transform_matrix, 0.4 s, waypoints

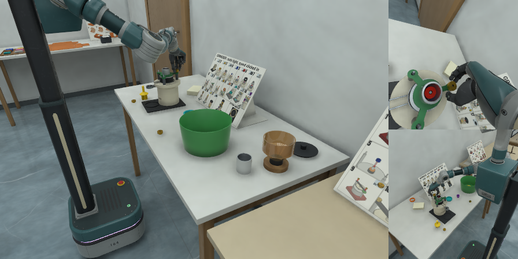R 542 53 938, -1 -2 -100, 71 70 -2, 31, tips 15 24 124, 24 70 125, 6 70 126, -10 40 64, -22 40 57. Base. Camera 29 -1288 1333, 36 80 -48, 90 -43 -4
matrix: -0.704 0.710 -0.010 0.542 0.710 0.704 -0.025 0.053 -0.011 -0.025 -1.000 0.938; gripper: 0.031; thumb: 0.015 0.024 0.124; index: 0.024 0.070 0.125; middle: 0.006 0.070 0.126; ring: -0.010 0.040 0.064; little: -0.022 0.040 0.057
base: 0.000 0.000 0.000

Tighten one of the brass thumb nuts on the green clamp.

matrix: -0.995 0.101 -0.013 0.544 0.101 0.995 -0.015 0.051 0.011 -0.016 -1.000 0.938; gripper: 0.032; thumb: 0.015 0.023 0.124; middle: 0.007 0.071 0.125; ring: -0.010 0.040 0.065; little: -0.021 0.040 0.059
